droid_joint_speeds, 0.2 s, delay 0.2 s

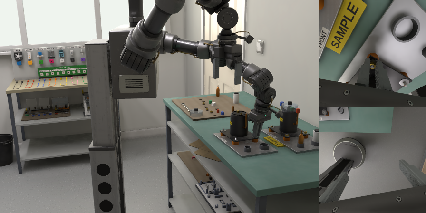R joints -29 139 49 131 -65 35 142, 390 -301 392, 0 0 -100, 50 -87 0, 110. L joints 85 -17 -135 39 -67 31 102, 584 43 48, -11 13 -98, -77 -64 0, 13. Torso joints 836. Base. Camera 199 -1598 666, -4 96 -28, 100 3 -3

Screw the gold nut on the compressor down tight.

[0.01, 0.01, 0.01, -0.01, 0.00, 0.02, 0.00, 0.00, -0.09, 0.15, 0.38, -0.26, -0.18, 0.02, 1.57, 0.76, -0.006, 0.000, 0.000, 0.00]
